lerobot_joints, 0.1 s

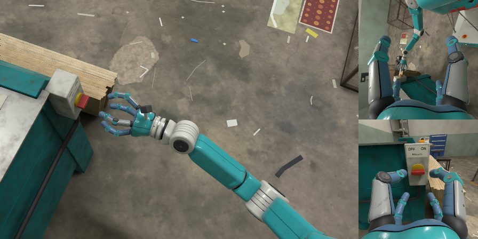R joints 36 32 20 89 53 -26 112, 709 -477 625, 100 5 -1, 3 -68 -73, 64, tips 0 -39 123, 38 0 123, 0 38 123, -38 0 123. L joints 114 49 -38 81 -45 90 -142, 462 39 936, -35 -73 -59, -81 55 -20, 126, tips 0 73 123, 73 0 123, 0 -73 123, -73 0 123. Torso joints 77. Camera 452 -153 1508, 8 -39 -92, -92 -37 8
{"right_j1.pos": 36.3, "right_j2.pos": 32.1, "right_j3.pos": 20.1, "right_j4.pos": 89.1, "right_j5.pos": 52.9, "right_j6.pos": -25.6, "right_j7.pos": 111.7, "right_grip.pos": 50, "right_thumb_x.pos": 0.0, "right_thumb_y.pos": -38.6, "right_thumb_z.pos": 123.3, "right_index_x.pos": 38.1, "right_index_y.pos": 0.0, "right_index_z.pos": 123.2, "right_middle_x.pos": 0.0, "right_middle_y.pos": 38.4, "right_middle_z.pos": 123.0, "right_ring_x.pos": -38.3, "right_ring_y.pos": 0.0, "right_ring_z.pos": 123.3, "left_j1.pos": 113.5, "left_j2.pos": 48.6, "left_j3.pos": -38.0, "left_j4.pos": 81.0, "left_j5.pos": -44.6, "left_j6.pos": 90.3, "left_j7.pos": -142.1, "left_grip.pos": 100, "left_thumb_x.pos": 0.0, "left_thumb_y.pos": 72.7, "left_thumb_z.pos": 123.1, "left_index_x.pos": 72.8, "left_index_y.pos": 0.0, "left_index_z.pos": 123.1, "left_middle_x.pos": 0.0, "left_middle_y.pos": -72.8, "left_middle_z.pos": 123.1, "left_ring_x.pos": -72.8, "left_ring_y.pos": 0.0, "left_ring_z.pos": 123.1, "t1.pos": 76.7}

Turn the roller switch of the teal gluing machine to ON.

{"right_j1.pos": 31.6, "right_j2.pos": 31.2, "right_j3.pos": 22.0, "right_j4.pos": 95.3, "right_j5.pos": 52.3, "right_j6.pos": -27.1, "right_j7.pos": 113.5, "right_grip.pos": 51, "right_thumb_x.pos": 0.0, "right_thumb_y.pos": -38.5, "right_thumb_z.pos": 123.3, "right_index_x.pos": 38.6, "right_index_y.pos": 0.0, "right_index_z.pos": 123.0, "right_middle_x.pos": 0.0, "right_middle_y.pos": 39.0, "right_middle_z.pos": 122.9, "right_ring_x.pos": -38.7, "right_ring_y.pos": 0.0, "right_ring_z.pos": 123.0, "left_j1.pos": 113.5, "left_j2.pos": 48.5, "left_j3.pos": -38.0, "left_j4.pos": 81.0, "left_j5.pos": -44.6, "left_j6.pos": 90.3, "left_j7.pos": -142.1, "left_grip.pos": 100, "left_thumb_x.pos": 0.0, "left_thumb_y.pos": 72.7, "left_thumb_z.pos": 123.1, "left_index_x.pos": 72.8, "left_index_y.pos": 0.0, "left_index_z.pos": 123.1, "left_middle_x.pos": 0.0, "left_middle_y.pos": -72.8, "left_middle_z.pos": 123.1, "left_ring_x.pos": -72.8, "left_ring_y.pos": 0.0, "left_ring_z.pos": 123.1, "t1.pos": 76.9}
